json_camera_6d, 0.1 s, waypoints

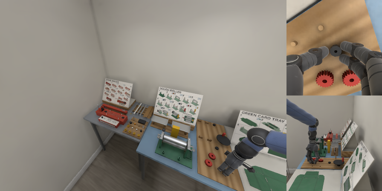R 568 507 669, 0 83 56, -83 32 -47, 23, tips 0 -23 176, 15 22 178, -15 22 178. Base. Camera 829, -1 -83 -56
{"arm": {"position": [0.568, 0.507, 0.669], "rotation": [0.563, 0.463, -0.685, -0.827, 0.316, -0.466], "gripper": 0.023, "thumb": [0.000, -0.023, 0.176], "index": [0.015, 0.022, 0.178], "middle": [-0.015, 0.022, 0.178]}, "base": [0.000, 0.000, 0.000]}

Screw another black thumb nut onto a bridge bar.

{"arm": {"position": [0.569, 0.506, 0.669], "rotation": [0.563, 0.463, -0.685, -0.827, 0.316, -0.466], "gripper": 0.013, "thumb": [0.000, -0.018, 0.176], "index": [0.015, 0.017, 0.178], "middle": [-0.015, 0.017, 0.178]}, "base": [0.000, 0.000, -0.001]}
